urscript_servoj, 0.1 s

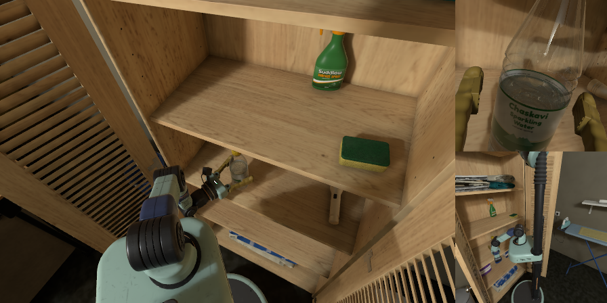R joints 6 110 72 -116 91 2, 356 -231 873, 36 -93 1, -93 -36 0, 100. Torso joints 818. Camera -128 -125 1611, 61 -9 -78, -28 -95 -11
servoj([0.0984, 1.9231, 1.2570, -2.0323, 1.5939, 0.0346])
rq_move(0)
set_torso([0.818])

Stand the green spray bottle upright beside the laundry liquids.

servoj([-0.0664, 1.9072, 1.3465, -1.8656, 1.6105, 0.1072])
